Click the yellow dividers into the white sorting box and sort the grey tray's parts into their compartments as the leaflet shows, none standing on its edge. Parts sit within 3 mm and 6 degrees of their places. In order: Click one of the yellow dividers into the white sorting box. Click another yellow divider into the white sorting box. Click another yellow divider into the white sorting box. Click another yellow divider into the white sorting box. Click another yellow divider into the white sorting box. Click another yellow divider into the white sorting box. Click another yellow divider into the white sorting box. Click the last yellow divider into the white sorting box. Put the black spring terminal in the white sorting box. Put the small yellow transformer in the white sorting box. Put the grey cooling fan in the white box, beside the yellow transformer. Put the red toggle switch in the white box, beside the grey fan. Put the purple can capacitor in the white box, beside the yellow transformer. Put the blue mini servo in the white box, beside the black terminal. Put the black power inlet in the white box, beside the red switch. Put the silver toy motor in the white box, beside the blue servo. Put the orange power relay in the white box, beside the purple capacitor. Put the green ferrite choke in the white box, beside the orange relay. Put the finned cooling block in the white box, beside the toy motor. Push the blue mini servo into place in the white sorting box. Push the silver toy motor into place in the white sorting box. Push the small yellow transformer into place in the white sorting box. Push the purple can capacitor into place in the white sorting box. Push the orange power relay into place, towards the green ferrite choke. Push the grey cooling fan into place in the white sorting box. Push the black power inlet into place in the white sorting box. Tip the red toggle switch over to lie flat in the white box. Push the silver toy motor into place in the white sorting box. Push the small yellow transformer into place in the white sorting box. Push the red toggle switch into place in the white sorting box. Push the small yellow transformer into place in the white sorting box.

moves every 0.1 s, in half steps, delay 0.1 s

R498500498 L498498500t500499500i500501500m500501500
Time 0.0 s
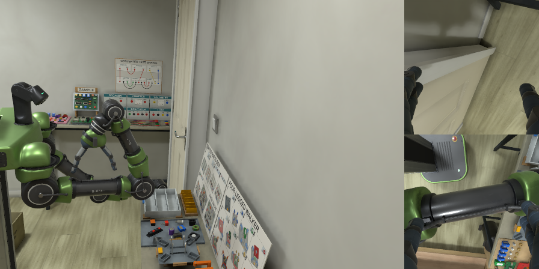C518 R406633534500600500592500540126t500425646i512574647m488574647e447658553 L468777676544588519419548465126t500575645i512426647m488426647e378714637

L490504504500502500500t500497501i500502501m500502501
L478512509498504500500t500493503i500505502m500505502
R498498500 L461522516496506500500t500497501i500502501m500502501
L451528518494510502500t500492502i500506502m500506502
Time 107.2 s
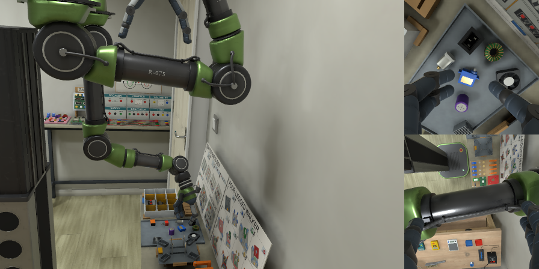C518 R472505443500600500599500517126t500425646i512574647m488574647e515531452 L500695548498600501577502437046t500532645i512469646m488469646e408612540

L538500442499468496500
L521498467499482496500
L508498486
hold
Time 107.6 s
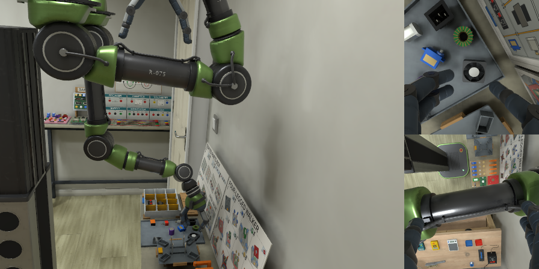C518 R472505443500600500599500517126t500425646i512574647m488574647e515531452 L507695538500600500588500452047t500533645i512469646m488469646e409611540

hold
L497500500500500500500
hold
hold
L500510500
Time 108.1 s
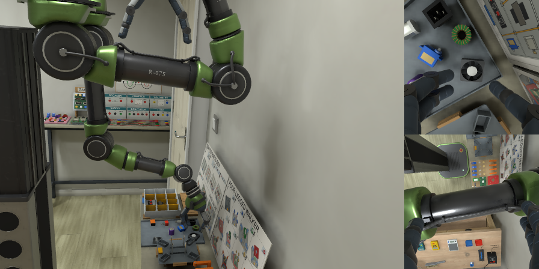C518 R472505443500600500599500517126t500425646i512574647m488574647e515531452 L507695538500600500588500453047t500533645i512469646m488469646e409611540

L499524501500498500500
L499536501
L496542501
L496540501500498503500
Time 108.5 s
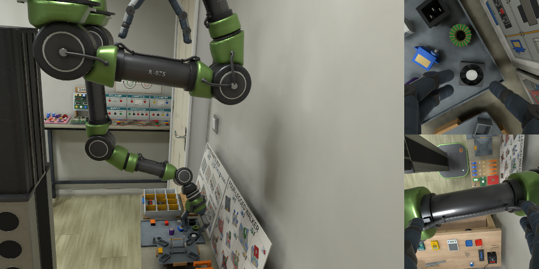C518 R472505443500600500599500517126t500425646i512574647m488574647e515531452 L507701539500600500588500453047t500533645i512469646m488469646e411611540

L497532500
L500518500
L497508500
hold
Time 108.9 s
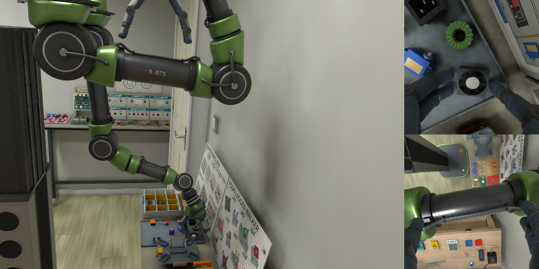C518 R472505443500600500599500517126t500425646i512574647m488574647e515531452 L507705539499600500589501454046t500532645i512469646m488469646e414611540

Lt500497500i500504500m500504500
Lt500496500
Li500504500m500504500
Lt500496500i500504500m500504500
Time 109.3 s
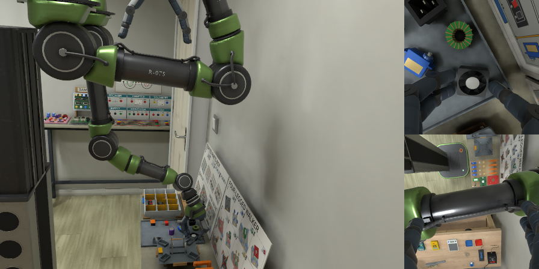C518 R472505443500600500599500517126t500425646i512574647m488574647e515531452 L507705539499600500589501454041t500531645i512472646m488472646e414611540

Lt500496500i500504500m500504500
Lt500496500i500504500m500504500
Lt500501500i500504500m500504500
Lt500498500i500501500m500501500
Lt500494498i500503499m500502499
Lt500490498i500504499m500504499
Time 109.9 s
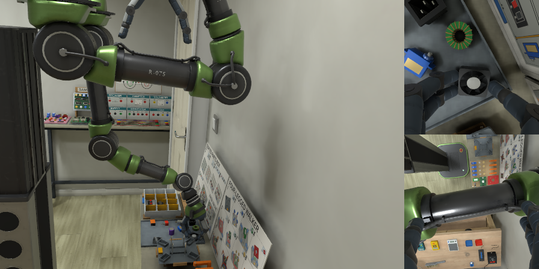C518 R472505443500600500599500517126t500425646i512574647m488574647e515531452 L507705539499600500589501454038t500530645i512475647m488475646e414611540

Li500505499m500505499
Lm500506499
Li500506499
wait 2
L497482500
L494462503500502500500
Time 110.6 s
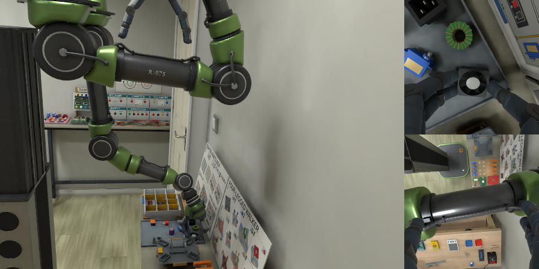C518 R472505443500600500599500517126t500425646i512574647m488574647e515531452 L507705539499600500589501454036t500528645i512475646m488475646e413611540

L486444520500508500500
L472442545500518500500
L452458580500530500500
L436480605500540500500
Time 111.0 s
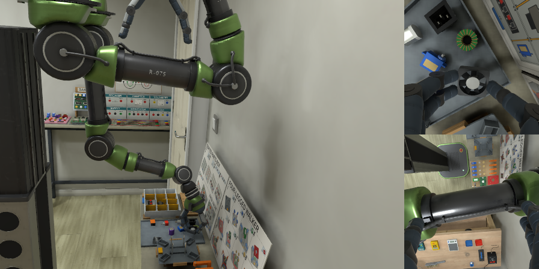C518 R472505443500600500599500517126t500425646i512574647m488574647e515531452 L504696544499600500585501448035t500528645i512475647m488475647e407612540

L427496619500544500500
L427500625500546500500
L426500626500546500500
L426500626501548501500
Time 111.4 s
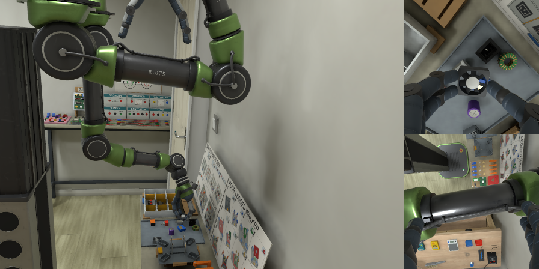C518 R472505443500600500599500517126t500425646i512574647m488574647e515531452 L491695565500600500568500427035t500528645i512475647m488475647e407612540

L425500625501548501500
L426500624501546501500
L426500624500546503500
L429498621501544504500
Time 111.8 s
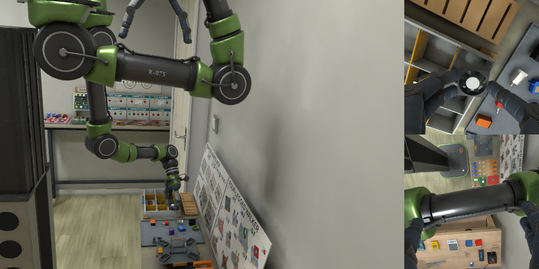C518 R472505443500600500599500517126t500425646i512574647m488574647e515531452 L478695588501600500544499410035t500528645i512475647m488475647e413611547

L437498607501540504500
L448500587503532503500
L464508560501524501500
L478516537501514501500
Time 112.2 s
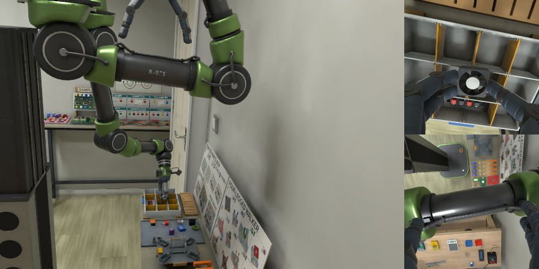C518 R472505443500600500599500517126t500425646i512574647m488574647e515531452 L467695606501600500522500402035t500528645i512475647m488475647e418609557

L489512517
L494506506
hold
L499500499501500501500
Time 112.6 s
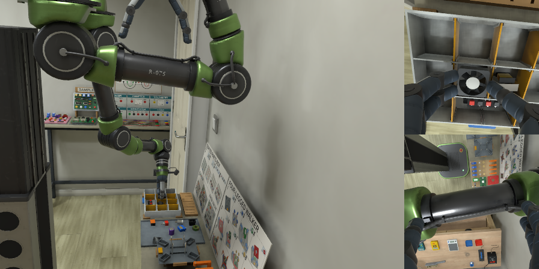C518 R472505443500600500599500517126t500425646i512574647m488574647e515531452 L465697610500600500517500402035t500528645i512476647m488475646e419609559

hold
L497498500
L497496500501502501500
L497496500500504503500t500494499i500505499m500505499
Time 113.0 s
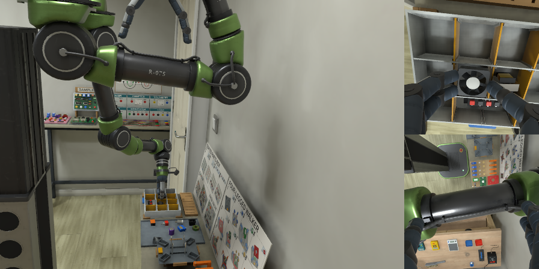C518 R472505443500600500599500517126t500425646i512574647m488574647e515531452 L465697610500600501517501401035t500528645i512476647m488475647e419609559

Lt500498500i500502500m500502500
Lt500501500i500499500m500499500
Lt500502500i500498500m500498500
L499498499t500503500i500496500m500496500
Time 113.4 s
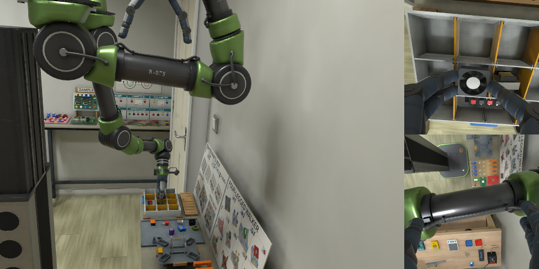C518 R472505443500600500599500517126t500425646i512574647m488574647e515531452 L465697610498600501516501401038t500530645i512474647m488474647e419608560

hold
Lt500501500
Li500497500m500498500
L499496496t500499500i500498500
L501488487500496500500
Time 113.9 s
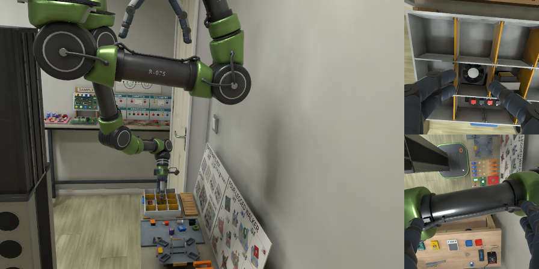C518 R472505443500600500599500517126t500425646i512574647m488574647e515531452 L465697610498600501516501401044t500532645i512471647m488471647e419608560

L504482470500492500500t500498500i500502500m500501500
L509484442501486499500t500497499i500503499m500503499
L512492414501480499500t500497500i500504500m500504500
L516498387501472499500t500498500i500502500m500502500
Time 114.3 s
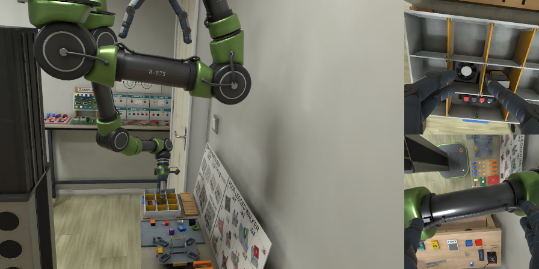C518 R472505443500600500599500517126t500425646i512574647m488574647e515531452 L466695603499600501522501402040t500529645i512472646m488472646e415610551

L520500371499468499500t500495499i500504499m500504499
L523500363499466499500t500499500i500501500m500501500
L524500364499466499500t500498500i500503500m500503500
L522500375500468497500t500499501
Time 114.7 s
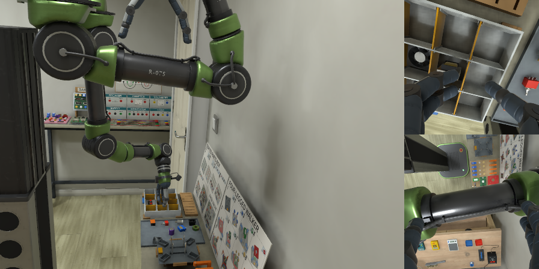C518 R472505443500600500599500517126t500425646i512574647m488574647e515531452 L471695581498600501540502408034t500526645i512475646m488475646e404611537

L518500391499472496500t500499500i500501500m500501500
L512500416499478496500t500495499i500503499m500503499
L509500439497484497500t500500501i500500501m500500501
L505500466t500497500i500502500m500502500
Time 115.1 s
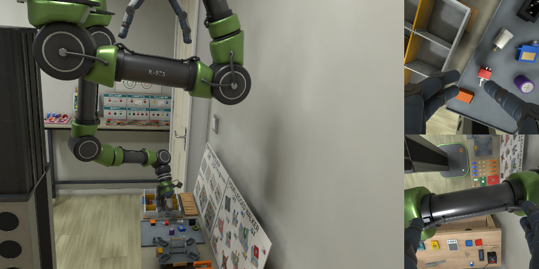C518 R472505443500600500599500517126t500425646i512574647m488574647e515531452 L474695562499600501555501416029t500524645i512477646m488477646e395611532

L501500484499496499500t500499501
Lt500497499i500502499m500502499
Lt500501500i500500501m500500501
Lt500497499i500502500m500502500
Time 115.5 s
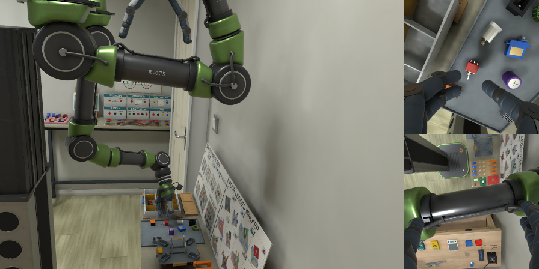C518 R472505443500600500599500517126t500425646i512574647m488574647e515531452 L474695559499600500557500418026t500522645i512478646m488478646e394610532

L499502501t500494498i500505499m500505499
L500518503t500501501i500501500m500501500
L501536504501498499500t500502501
L501548504
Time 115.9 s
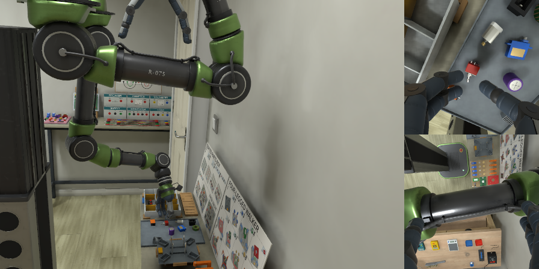C518 R472505443500600500599500517126t500425646i512574647m488574647e515531452 L475698559499600500557500418024t500521645i512480646m488480646e395611533

L500548503i500499500m500499500
L500534500t500497499i500503499m500503499
L500518497t500498500i500502500m500502500
Lt500497499m500502499
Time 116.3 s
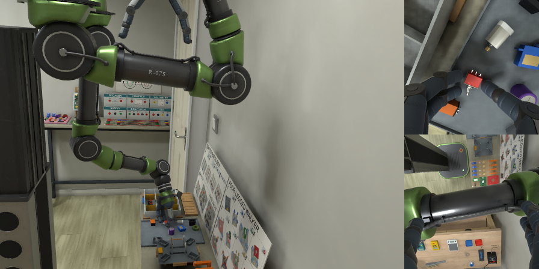C518 R472505443500600500599500517126t500425646i512574647m488574647e515531452 L475705560500600500558500418022t500520645i512481646m488481646e398611534

L500500497t500495499i500504499m500504499
Lt500493497i500506498m500506498
Lt500494498
Lt500495499i500505499m500504499
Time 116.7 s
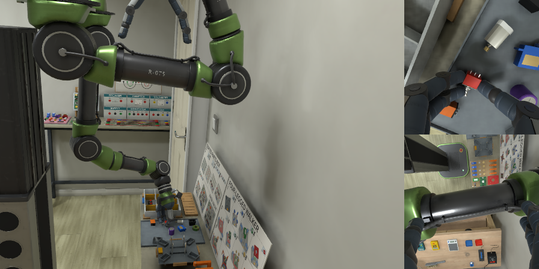C518 R472505443500600500599500517126t500425646i512574647m488574647e515531452 L475705559500600500558500418014t500516643i512483646m488485645e398611534

Li500505499
hold
Li500506499m500503500
Lt500495498i500506498
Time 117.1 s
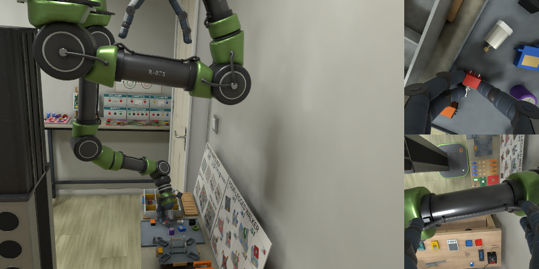C518 R472505443500600500599500517126t500425646i512574647m488574647e515531452 L475705559500600500558500418013t500515644i512484646m488486645e398611534

Lm500504499
Li500506498
hold
hold
L497480500
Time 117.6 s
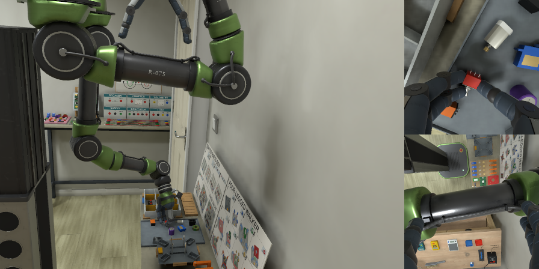C518 R472505443500600500599500517126t500425646i512574647m488574647e515531452 L475705559500600500558500418013t500515644i512484646m488486645e398611534

L497460503500498500500
L495444523500486500500
L489444548500468500500
L484460585500444500500
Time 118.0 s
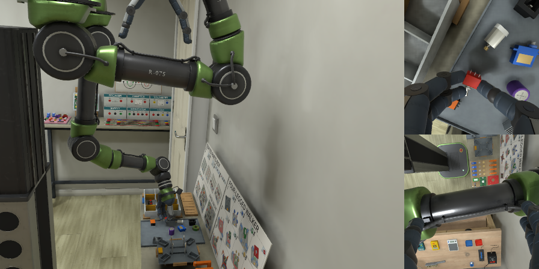C518 R472505443500600500599500517126t500425646i512574647m488574647e515531452 L475698562500600500562500421013t500515644i512484646m488486645e395611532

L478480616500424500500
L475494633500412500500
L474500640500408500500
L476500642501406501500
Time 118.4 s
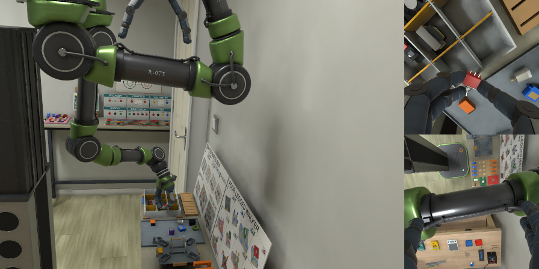C518 R472505443500600500599500517126t500425646i512574647m488574647e515531452 L471694582500600499591500458013t500515644i512484646m488486645e399611531

L474500640501406501500
L474500637501408501500
L475500630501414501500
L480500612503426503500
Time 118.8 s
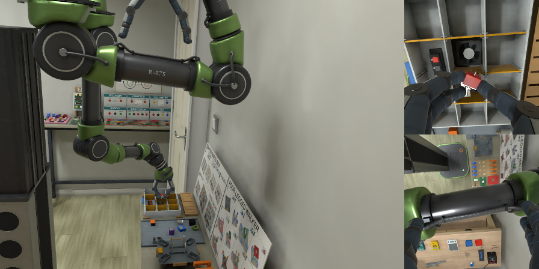C518 R472505443500600500599500517126t500425646i512574647m488574647e515531452 L467695607500600498599500515012t500515644i512484646m488486645e405612538

L484502591504440501500
L488512558504460501500
L492518531503478500500
L496516510
